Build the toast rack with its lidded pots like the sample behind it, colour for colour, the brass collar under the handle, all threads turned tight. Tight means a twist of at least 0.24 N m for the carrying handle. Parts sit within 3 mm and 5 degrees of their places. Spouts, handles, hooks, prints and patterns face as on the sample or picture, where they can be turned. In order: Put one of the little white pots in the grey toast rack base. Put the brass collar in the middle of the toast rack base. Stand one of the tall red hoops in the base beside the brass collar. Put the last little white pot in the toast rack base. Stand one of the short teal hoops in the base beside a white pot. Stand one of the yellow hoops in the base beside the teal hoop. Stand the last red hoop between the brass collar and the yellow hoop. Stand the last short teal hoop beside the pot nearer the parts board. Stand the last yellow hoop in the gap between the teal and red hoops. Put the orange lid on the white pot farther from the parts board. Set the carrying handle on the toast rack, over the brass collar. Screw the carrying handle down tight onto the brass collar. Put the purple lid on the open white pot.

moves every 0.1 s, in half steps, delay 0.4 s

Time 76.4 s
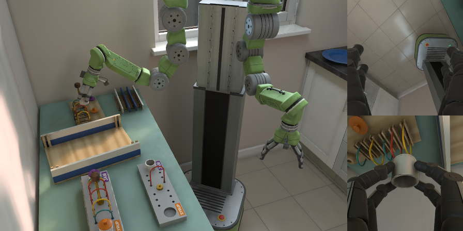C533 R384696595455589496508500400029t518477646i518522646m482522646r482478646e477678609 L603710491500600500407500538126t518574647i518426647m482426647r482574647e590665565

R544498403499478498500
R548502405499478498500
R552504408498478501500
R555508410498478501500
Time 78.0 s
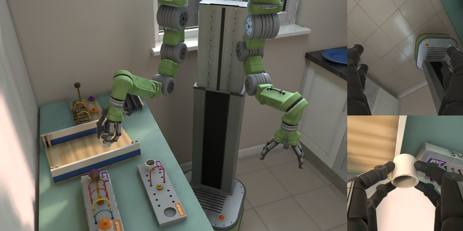C533 R427701513467590472566500425029t518477646i518522646m482522646r482478646e484678591 L603710491500600500407500538126t518574647i518426647m482426647r482574647e590665565

R574514425497478499500
R575514426499478498500
R573514427499478498500
R573516427499478498500
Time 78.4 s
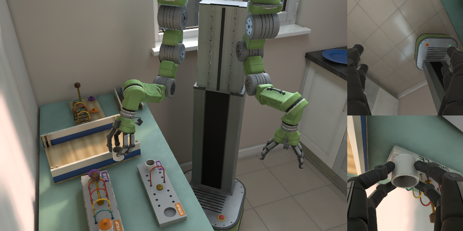C533 R443704496472590467577500436029t518477646i518522646m482522646r482478646e486676583 L603710491500600500407500538126t518574647i518426647m482426647r482574647e590665565

R574518429500478500500
R577518430499478498500
R577518430497476499500
R575522431497476499500
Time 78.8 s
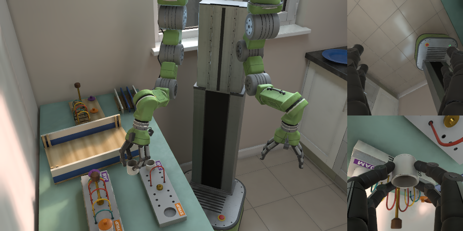C533 R459708479478591463586500449029t518477646i518522646m482522646r482478646e488673574 L603710491500600500407500538126t518574647i518426647m482426647r482574647e590665565

R574526434499476498500
R572530437499478498500
R566536443500480500500
R548542459498484501500
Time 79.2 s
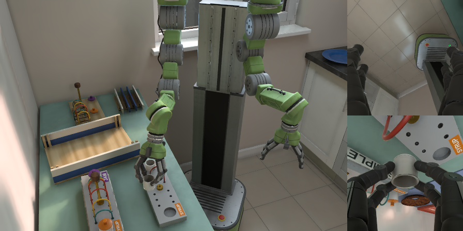C533 R475713463485591460593500464029t518477646i518522646m482522646r482478646e492668564 L603710491500600500407500538126t518574647i518426647m482426647r482574647e590665566

R526540477497490499500
R509526492
R500506500
hold
